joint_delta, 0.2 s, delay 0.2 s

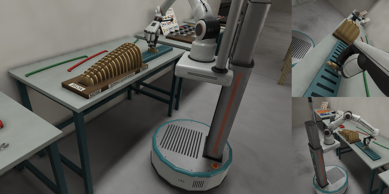R joints 47 46 80 1 94 -165, 496 -334 891, -2 0 -100, 23 97 0, 19, tips 21 46 177, 34 86 178, 9 87 178, -14 58 94, -31 56 84. Torso joints 553. Base. Camera -23 1271 1381, 28 -81 -51, -93 -36 6

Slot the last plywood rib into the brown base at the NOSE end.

R501502505507493496501t500500500m500499500r500500499l500500500 B500500500
